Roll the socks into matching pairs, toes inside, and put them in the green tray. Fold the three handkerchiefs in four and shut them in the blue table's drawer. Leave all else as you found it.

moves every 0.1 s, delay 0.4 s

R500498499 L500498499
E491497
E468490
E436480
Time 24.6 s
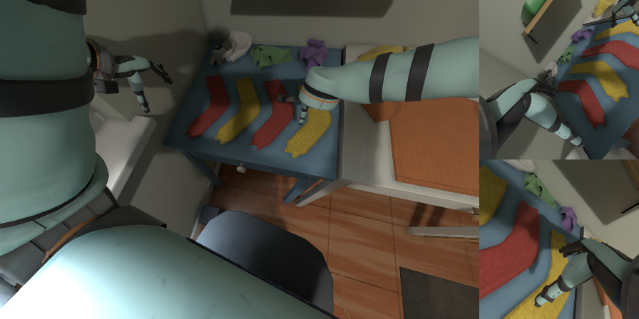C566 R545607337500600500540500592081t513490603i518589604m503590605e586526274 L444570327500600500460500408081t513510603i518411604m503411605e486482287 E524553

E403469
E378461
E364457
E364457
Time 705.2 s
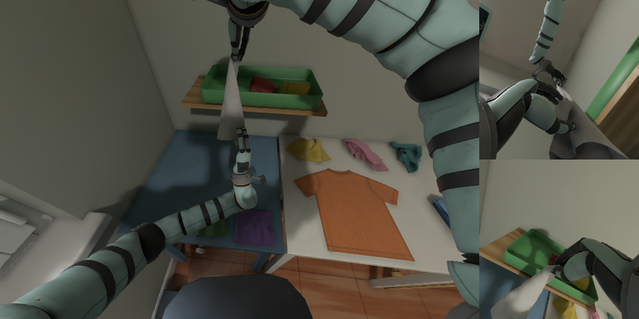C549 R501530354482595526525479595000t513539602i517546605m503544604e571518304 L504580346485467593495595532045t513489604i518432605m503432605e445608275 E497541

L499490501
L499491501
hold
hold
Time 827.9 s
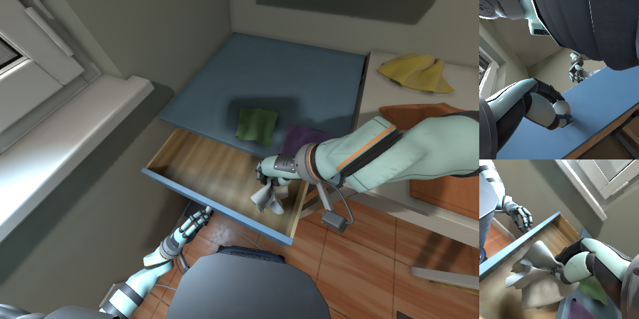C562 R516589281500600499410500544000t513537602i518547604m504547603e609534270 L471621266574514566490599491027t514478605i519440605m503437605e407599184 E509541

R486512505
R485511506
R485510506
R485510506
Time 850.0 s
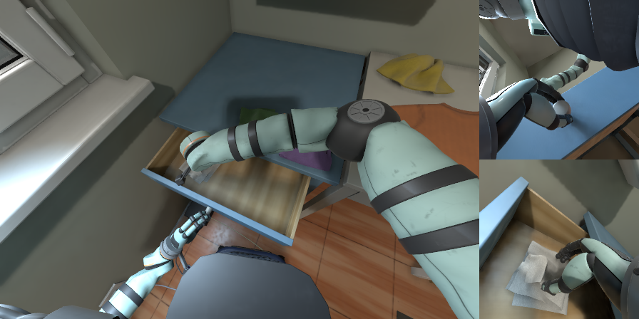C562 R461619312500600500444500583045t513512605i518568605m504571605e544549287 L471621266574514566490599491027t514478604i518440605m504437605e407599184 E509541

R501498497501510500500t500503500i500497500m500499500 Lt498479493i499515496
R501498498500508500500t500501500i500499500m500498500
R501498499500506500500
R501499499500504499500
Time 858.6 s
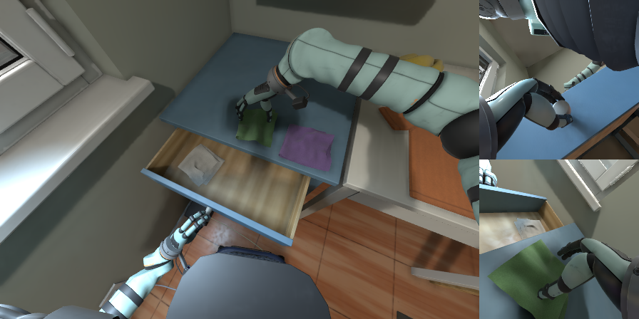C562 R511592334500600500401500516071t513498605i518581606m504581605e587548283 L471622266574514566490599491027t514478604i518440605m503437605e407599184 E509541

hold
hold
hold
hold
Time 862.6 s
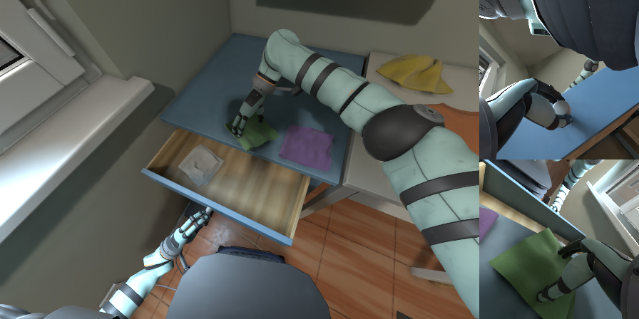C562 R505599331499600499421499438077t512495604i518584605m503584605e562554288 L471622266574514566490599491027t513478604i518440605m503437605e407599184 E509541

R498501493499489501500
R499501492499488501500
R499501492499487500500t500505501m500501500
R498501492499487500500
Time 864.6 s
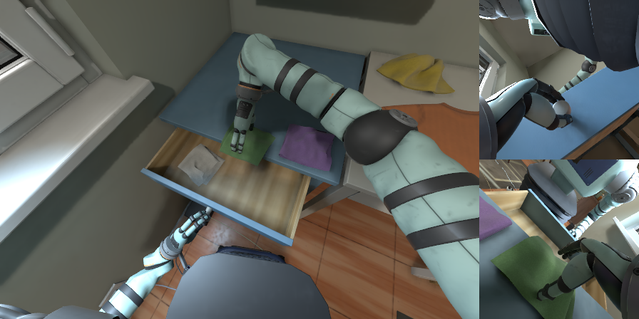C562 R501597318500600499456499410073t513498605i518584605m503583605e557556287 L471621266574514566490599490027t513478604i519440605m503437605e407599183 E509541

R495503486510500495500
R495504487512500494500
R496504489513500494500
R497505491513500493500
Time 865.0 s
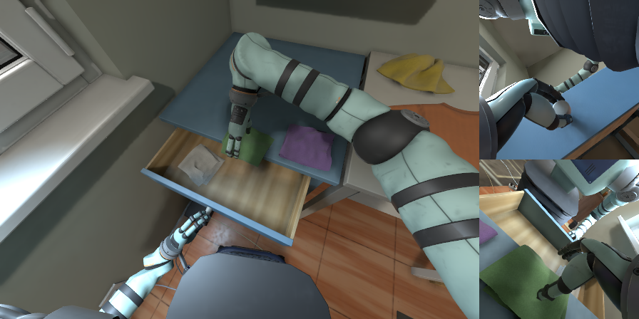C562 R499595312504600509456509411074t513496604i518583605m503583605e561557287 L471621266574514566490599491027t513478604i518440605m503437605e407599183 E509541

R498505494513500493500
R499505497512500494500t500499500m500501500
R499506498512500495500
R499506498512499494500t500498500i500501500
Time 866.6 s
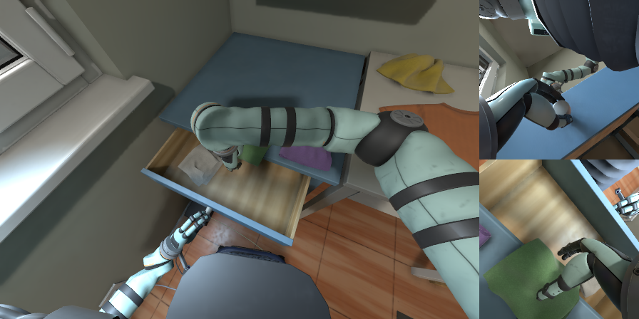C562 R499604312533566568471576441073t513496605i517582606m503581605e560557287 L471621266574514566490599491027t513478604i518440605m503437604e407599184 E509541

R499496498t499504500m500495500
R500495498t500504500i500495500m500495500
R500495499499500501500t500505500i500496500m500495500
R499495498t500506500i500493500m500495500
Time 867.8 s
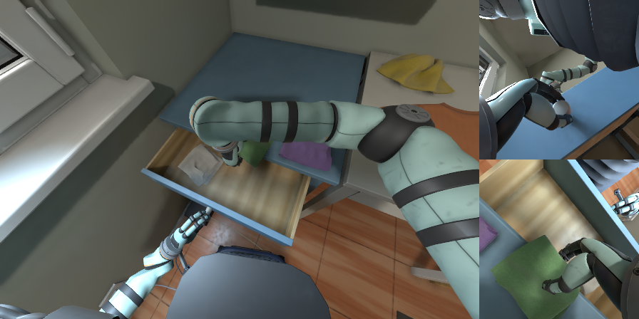C562 R499601312533566567471575441041t513512605i517566605m504565605e560554288 L471621266574514566490599491027t513478604i518440605m503437604e407599184 E509541

Rt501514497i500490498m500493498
Rt501517496i500488497m500492498
Rt501510498i500492499m500495499
Rt500505499i500496500m500496500
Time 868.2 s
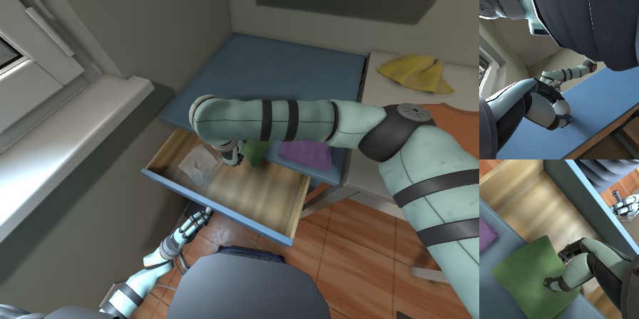C562 R499601312533567567471574440033t513516605i517562605m504562605e560554288 L471621266574514566490599491027t513478604i518440605m503437604e407599184 E509541

Rm500497500
Rt500498501
Rt500497502i500500501m500499501
Rt499496502m500499501
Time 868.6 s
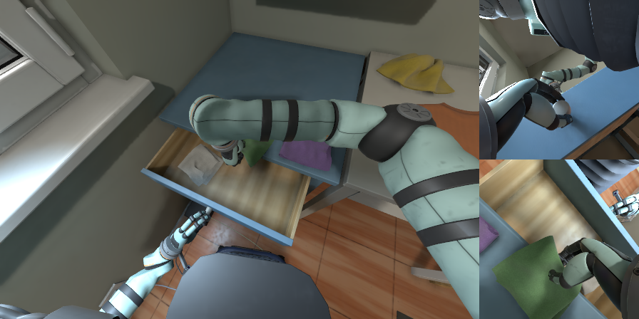C562 R499601312533567567471575440010t514530602i517552604m504554604e560554288 L471621266574514566490599491027t513478604i518440605m503437604e407599184 E509541

Rt499496501i500501501
Rt500498500m500498500
Rt500499500i500499500
Ri500499500m500499500
Rt500498500i500502500m500502500
R499498499500500501500t500497501i500504501m500504501
R499498499499500501500t500496501i500506500m500506500
R499498498t500499501i501500500m500501500
R499497498499500500500t500505499i500495499m500497499
R499497498499500501500t501511497i500491498m500494499
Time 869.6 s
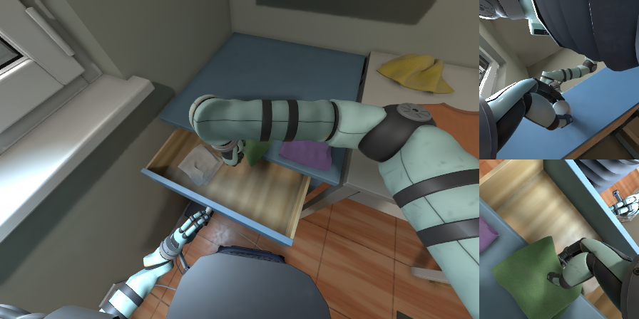C562 R499601312533567567471574440015t513525604i517553605m504552605e560554288 L471621266574514566490599491027t513478604i518440605m503437604e407599184 E509541

R499497498498500501500t501516495i499489497m500494498
R499497497t501513496m500495499
R499497497499500501500
R500498498499500501500t501506498i500495498
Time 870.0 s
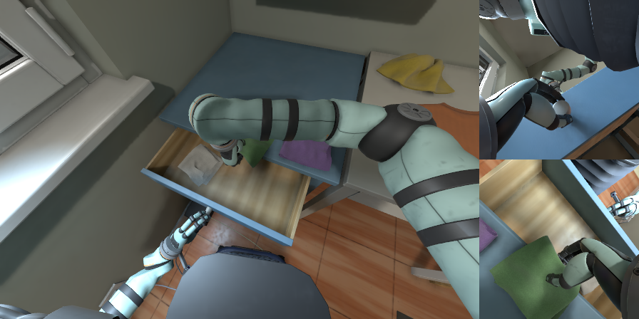C562 R499600312532568566470573439016t513525604i518553605m504554605e560554288 L471621266574514566490599491027t513478604i518440605m503437604e407599184 E509541

R500498499t501507498i500494498m500497499
Ri500493498
Rm500496499
Rt501508497
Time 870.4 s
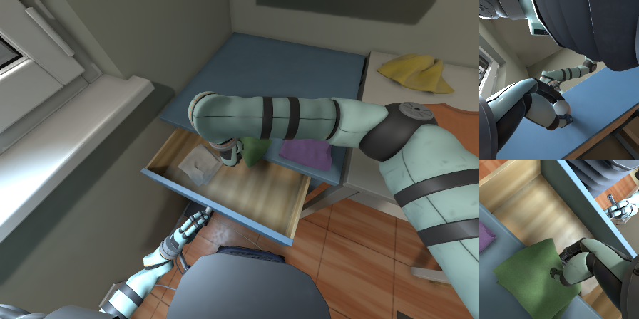C562 R498600311531570564469571437002t513535602i517548604m504549604e560554288 L471621266574514566490599491027t513478604i518440605m503437604e407599184 E509541

Ri500492497
Rm500496499
hold
Ri499492497
Rt500509497
hold
Ri499491497
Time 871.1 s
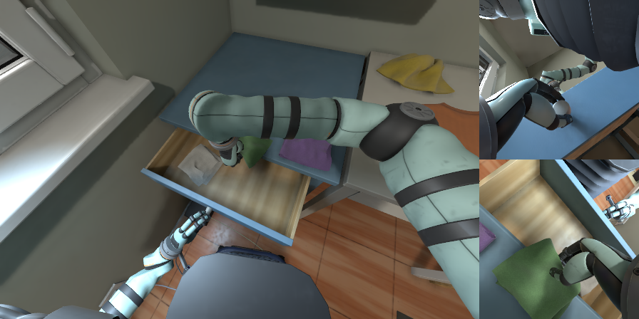C562 R498600311531570564469571437000t514534603i517547605m503548605e560553288 L471621266574514566490599491027t513478604i518440605m503437604e407599184 E509541

Rt501510497m501496498
hold
R500499498499500500500t501510496m500495498
R498502495496500502500t501510496i500490496m500495498
R496506492493500504500
R495511489490500505500
R495514487488500505500
R495514487489500505500
R495513488491500505500
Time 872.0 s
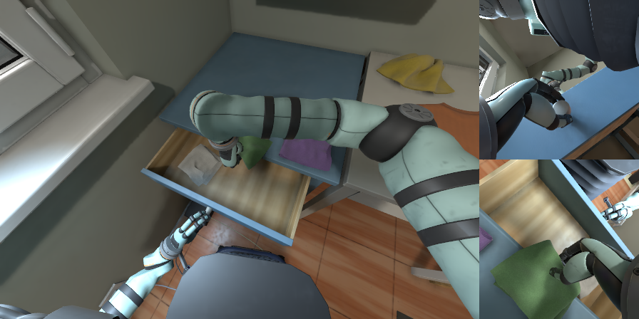C562 R497601309529575560467566433000t514535603i518547605m503547605e560555288 L471621266574514566490599491027t513478604i518440605m503437604e407599184 E509541

R496513490492500504500
R496513490492500504500
R495513490492500504500
R496513490491500505500
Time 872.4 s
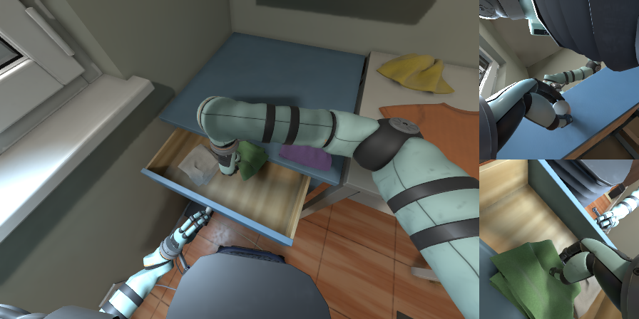C562 R495608304524585548463553424000t514535603i518547605m504547605e561560286 L471621266574514566490599491027t513478604i518440605m503437604e407599184 E509541

R495513488489500506500
R495514487489500506500
R495512489490500505500
R496508491491500504500e498515493
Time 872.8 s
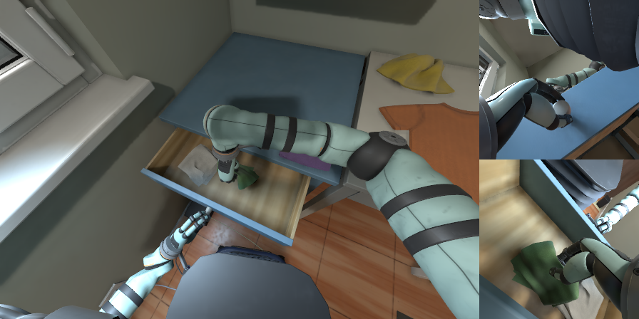C562 R493615299517592535459539417000t514535603i518547605m504547605e561568284 L471621266574514566490599491027t513478604i519440605m503437604e407599184 E509541

R498504495
hold
R500499499
hold
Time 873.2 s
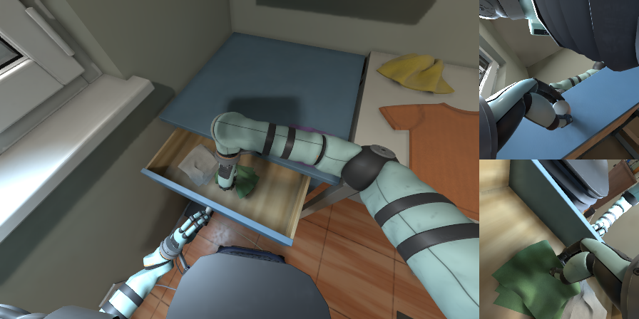C562 R491621293510598520457522412000t514535603i518547605m504547605e561575281 L471621266574514566490599491027t513478604i519440605m503437604e407599184 E509541

Lm501507499
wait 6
R499499498499500501500
R499501497
R498503496498500501500
R497504494498500501500
R497505494498500501500
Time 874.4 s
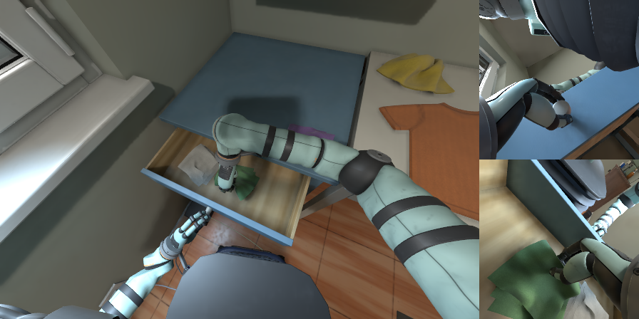C562 R490621293509598519457521412000t514535603i518547605m504547605e561576280 L471621266574514566490599491027t513478604i519440605m504437605e407599184 E509541

R497506494498500501500
R497506495498500501500
R497506495
R497506496499500500500
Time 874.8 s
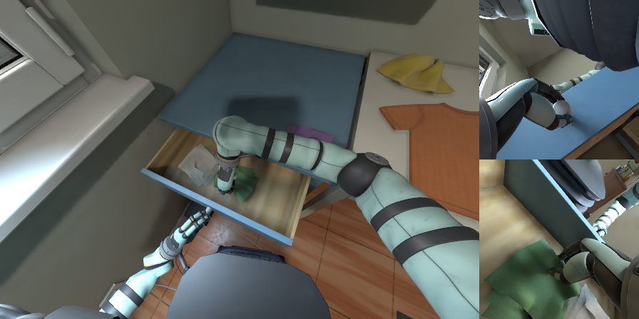C562 R489623291508598516457518412000t514535603i518547605m504547605e560578279 L471621266574514566490599491027t513478604i519440605m504437605e407599184 E509541

R498504497
R499502498499500501500
hold
R500501499500500500500
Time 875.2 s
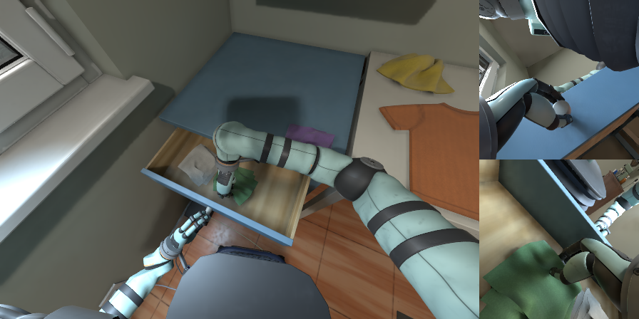C562 R488627289507599514457515411000t514535603i518547605m504547605e559581278 L471621266574514566490599491027t513478604i519440605m504437605e407599184 E509541

hold
R500500500 Lt499480494
hold
R500500499
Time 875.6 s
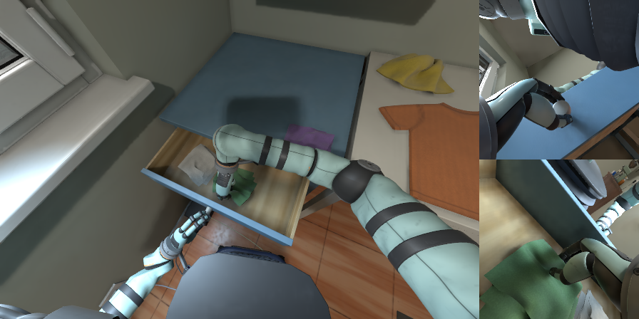C562 R488628289506599512456514411001t514535603i518548605m504548605e559581278 L471622266574514566490599491027t513478604i519440605m504437605e407599184 E509541

Rt500507498i499492497m500496498
R500500498t499498500i500499499m500501499
R499499498499500500500t499493502i500503500m500504500
Rt499492502i500504500m500504500
R499498498t499489502i500508501m500507501
Rt500494501i500504500m500503500
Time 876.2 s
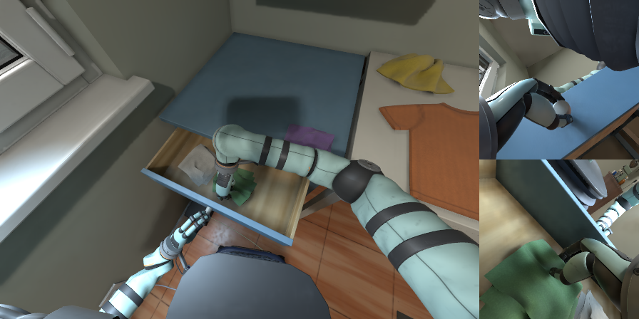C562 R488627288506599513457514411001t514535603i518548605m504548605e559581278 L471621266574514566490599491027t514478605i519440605m504437605e407599184 E509541

Rt500493500i500506500m500506500
Rt500499500i500501500m500501500
R500498499t500494500i500506500m500506500
Rm500505500
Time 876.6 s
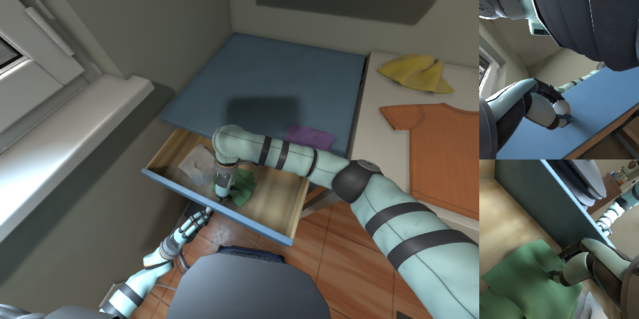C562 R487627287506599512457513411016t512525605i518553605m503553605e559581278 L471621266574514566490599491027t514478605i519440605m504437605e407599184 E509541

hold
hold
hold
Rt500498500i500502500m500502500
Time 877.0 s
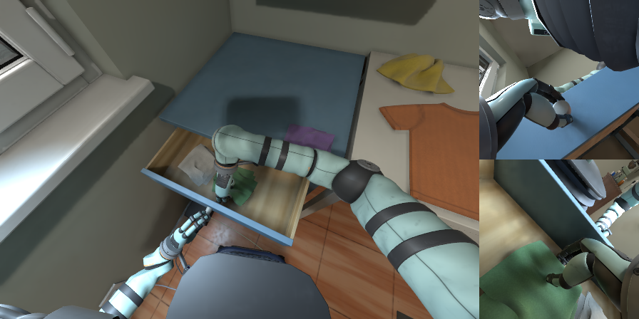C562 R487627287506599512457513411024t512521605i518558605m503558605e559581278 L471621266574514566490599491027t514478605i519440605m504437605e407599184 E509541

R500498500t500496500i500503500m500503500
Rt500497500i500503500
hold
hold
hold
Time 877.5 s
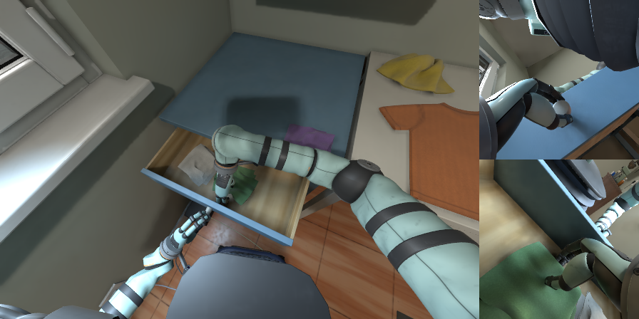C562 R487627288506599512457513411033t512517605i518562605m503562605e559581278 L471621266574514566490599491027t514478605i519440605m504437605e407599184 E509541

Rt500498500i500502500m500502500
Rt500496500i500503500m500503500
Ri500503500m500503500
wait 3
Rt501498500i500502500m500502500
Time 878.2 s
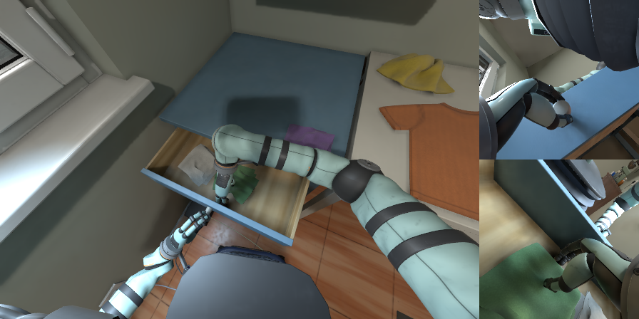C562 R487627288506599512457513411042t512512605i518566605m503567605e559581278 L471621266574514566490599491027t514478605i519440605m504437605e407599184 E509541

R501498500t501497500i500503500m500503500
hold
Rt500498500
Rt500498500i500502500m500502500
Rt500497500i500503500m500503500
R500498500t500497500
hold
Rt500497500i500502500m500503500
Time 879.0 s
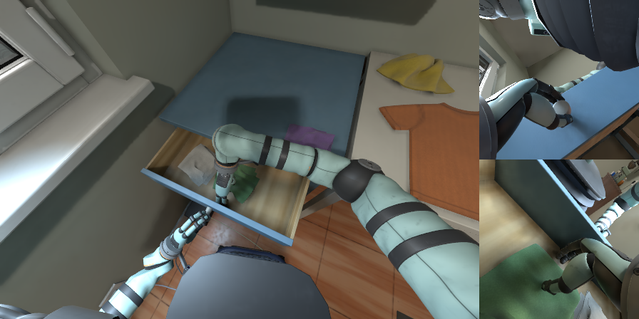C562 R487627288506599512457513411050t513508605i518571605m503571605e559581278 L471621266574514566490599491027t514478605i519440605m504437605e407599184 E509541

hold
R500497500t500497500i500502500m500503500
R501495500
R501492500i500502500m500503500
R501486500m500501500
R501481500t500499500i500502500m500501500
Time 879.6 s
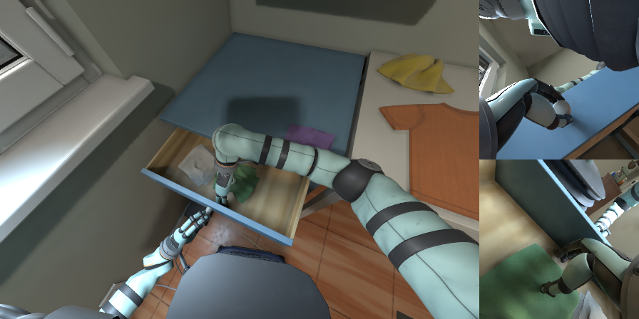C562 R488626288506599512457513411057t513505605i518574605m503574605e559581278 L471621266574514566490599491027t514478605i519440605m504437605e407599184 E509541

R502479501t500499500
R503479502t500498500i500502500m500502500
R505475502500503500500
R508472501500505500500t500497500i500503500m500503500
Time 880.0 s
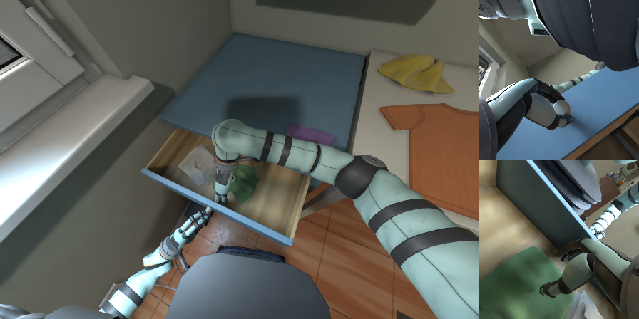C562 R488621288506599512457513411060t513504605i518575605m503576605e560577280 L471621266574514566490599491027t514478605i519440605m504437605e407599184 E509541

R511469501499507500500
R513467502498509501500t500497500i500503500m500503500
R513469502498510501500
R512473502499509500500t500498500
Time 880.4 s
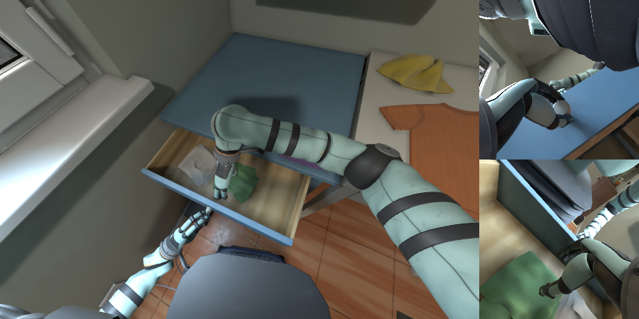C562 R490611289506599512453514413064t513502605i518578605m503578605e564571283 L471621266574514566490599491027t514478605i519440605m504437605e407599184 E509541

R509479501499507500500
R506486500499505500500
R503493500
hold
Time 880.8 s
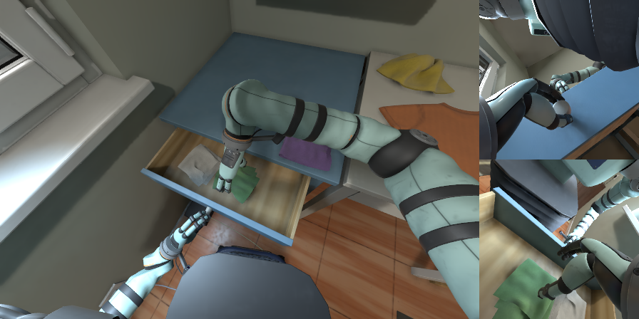C562 R496598290506599510441512420070t513499605i518580605m503580605e572563285 L471621266574514566490599491027t514478605i519440605m504437605e407599184 E509541

hold
hold
R500499499500501501500
R500499500500503501500t500499500
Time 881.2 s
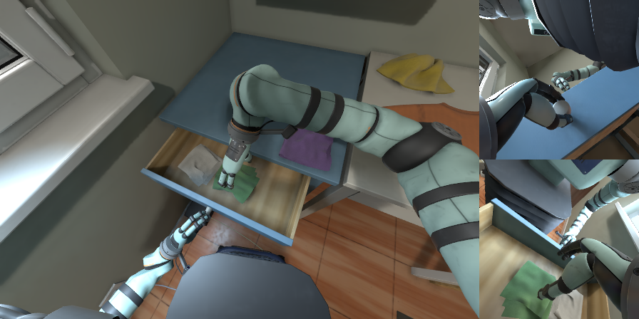C562 R498594291507599508437511423070t513498605i518580605m503581605e574561285 L471621266574514566490599491027t514478605i519440605m504437605e407599184 E509541

R500500500500506502500t500504501i499497501m500499500
R500500500500509503500t500501500i500499500
R500501500499511503500t500503500i500498500e509512494
R501502500500513504500t500507500i500496500m500498500
R501502500501515504500t500499500i500501500m501500500
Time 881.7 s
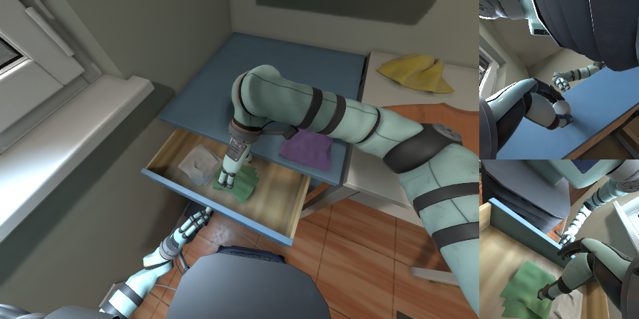C562 R498595291505600508434509426070t513498605i518580606m503581605e576562284 L471621266574514566490599491027t514478605i519440605m504437605e407599184 E509541

R501502499501516505500t500503500i500497500m500497500
R501502500501516505500t500498500i500501500m500499500
R500503500501516505500t500503500i500498500
R500503500502517505500t500499500i500501500m500499500
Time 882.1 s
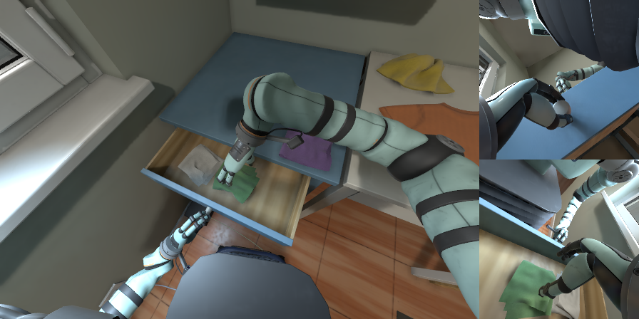C562 R498596291502600507422506438063t513503605i518577606m503579605e579566282 L471621266574514566490599491027t514478605i519440605m504437605e407599184 E509541

R501503500502517505500t500501500i500499500
R501504500503515505500t500506500i500495500m500497500
R501504500503514505500t500498500i500501500m500499500
R501505500503514505500t500503500i500498500m500498500e507517486
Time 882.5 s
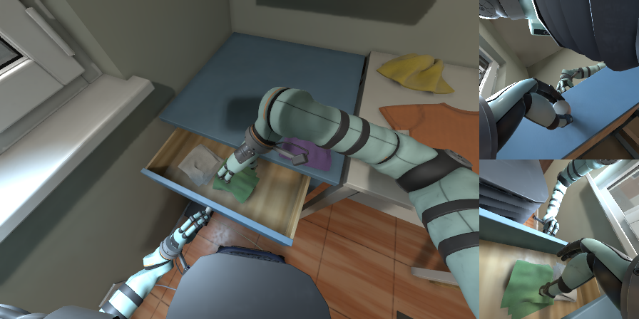C562 R498597291496599510407500463062t513503605i518577606m503578605e587573277 L471621266574514566490599491027t514478605i519440605m504437605e407599184 E509541

R501507500504514504500t500498500i500502500m500499500e506519485
R502510501505514504500t500502500i500497500
R503512502506515504500t500498499i500500499
R500498500500500500500t500499500i500500499m500499500 L500499500
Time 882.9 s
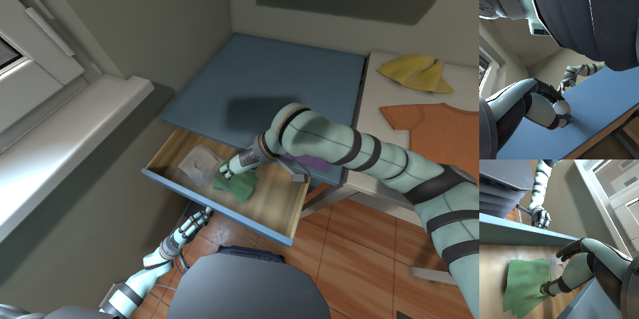C562 R498599292491599514402494482059t513504605i518575606m503576605e590577273 L471621266574514566490599491027t514478605i519440605m504437605e407599184 E509541

Rt500504500i500498500m500498500
Rt500510500i500494501m500496500
hold
R500499499t500508499i500496500
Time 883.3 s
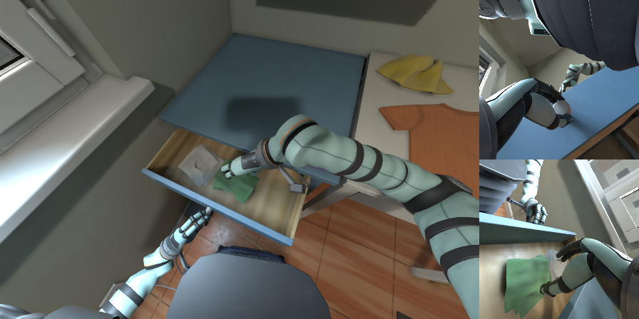C562 R499601292490598518401492491058t513504605i518574605m503575605e592581270 L471622266574514566490599491027t514478605i519440605m504437605e407599184 E509541

Rt500492500i500506500m500503500e503491503
Rt500490500m500504500e510473510
Re513458515
Re511453515
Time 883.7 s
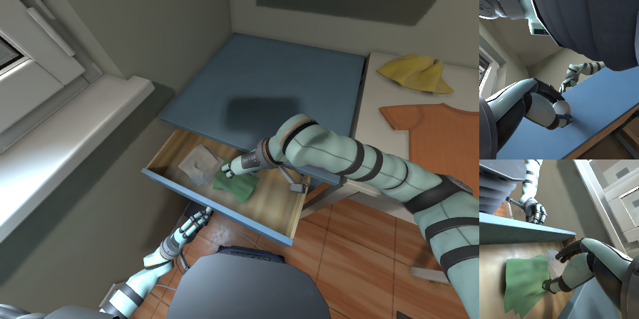C562 R499601292490598518401492491045t513513605i518569606m503571605e592581270 L471622266574514566490599490027t513478605i518440605m504437605e407599184 E509541

R500498499e507453513
Re503453511
Re499454509
Re498467506
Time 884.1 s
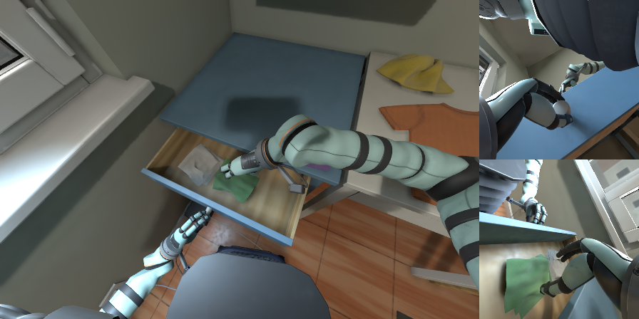C562 R499601292491598518401492491059t513504605i518575606m503575605e596565275 L471621266574514566490599490027t513478605i518441605m504437605e407599184 E509541

hold
hold
hold
Re499496501
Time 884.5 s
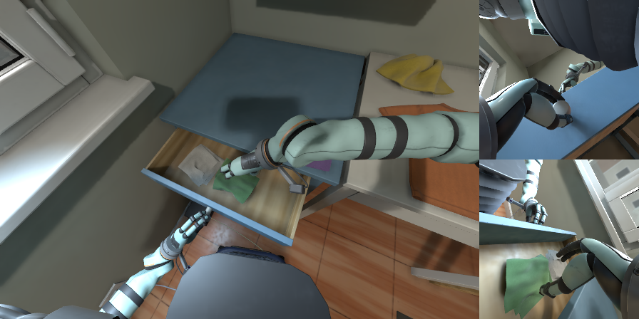C562 R499601292490598518401492491060t513503605i518576606m503575605e597547279 L471622266574514566490599490027t513478605i518441605m504437605e407599184 E509541

Re496479503
Re491463505
Re486457505
Re484457503
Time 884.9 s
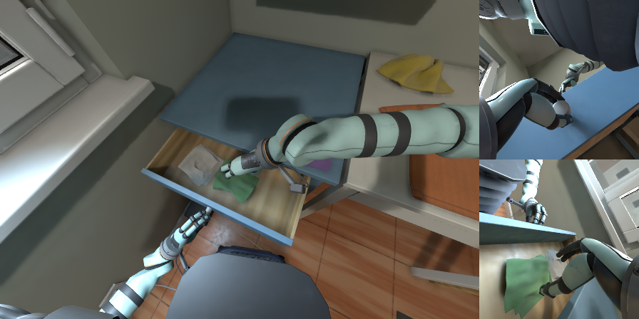C562 R499601292490598518401492490060t513503605i518576606m503575605e596546279 L471621266574514566490599490027t513478605i518441605m504438605e407599184 E509541

Re479460502
Re476462501
Re480472500
hold
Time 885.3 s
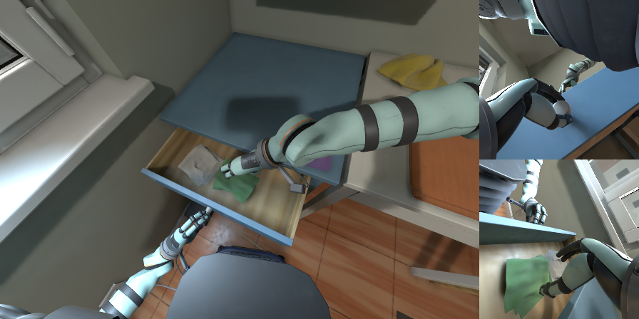C562 R499601292490598518401492490060t513503605i518576606m503575605e591528281 L471622266574514566490599490027t513478605i518441605m504438605e407599184 E509541

hold
hold
R500499499
Ri500501500m500498500
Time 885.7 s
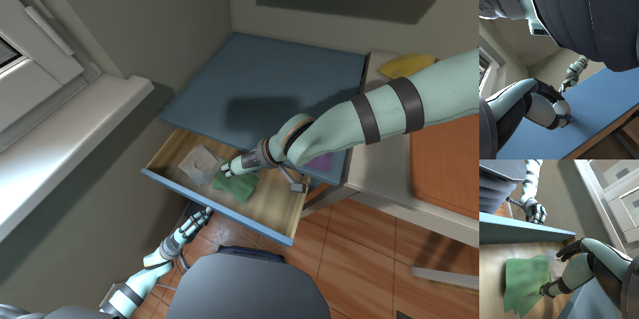C562 R499600292490598518401492490060t513503605i518576606m503575605e585517281 L471621266574514566490599490027t513478605i518441605m504438605e407599183 E509541

R500502498501502500500i500502500m500499500
R501505499502505501500t500505500i500499500m500498500
R503509501503509502500t500502500m500499500
R504512503505512503500t500501500m500500499
R504515504506515503500t500501500i500501500m500499500
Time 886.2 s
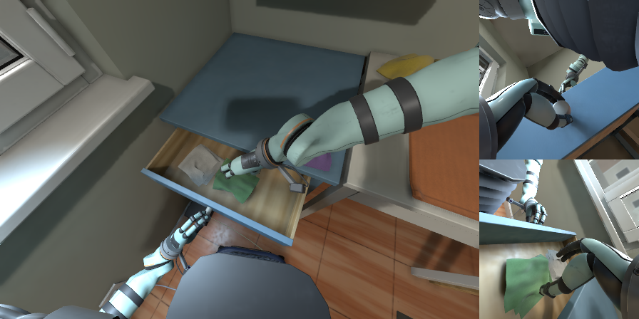C562 R499601292491598518401492491060t513503605i518576606m503574605e586519281 L471622266574514566490599490027t513478605i518441605m504438605e407599184 E509541

R504516504507517503500t500499500i500499500m500501500
R504516504507517503500i500499499
R503515503507516503500
R502512502505512502500
